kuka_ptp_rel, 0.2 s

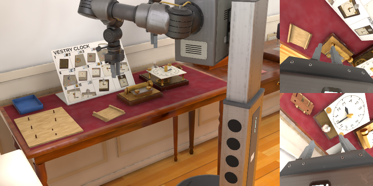R joints 108 36 -116 103 -72 10 112, 526 -284 211, 0 0 -100, -68 73 0, 80. L joints 101 12 -117 98 -64 7 -1, 512 109 150, 0 0 -100, 7 -100 0, 29. Torso joints 771. Base. Camera -534 1372 738, 53 -75 -39, -82 -56 -5

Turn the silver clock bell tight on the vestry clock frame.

END
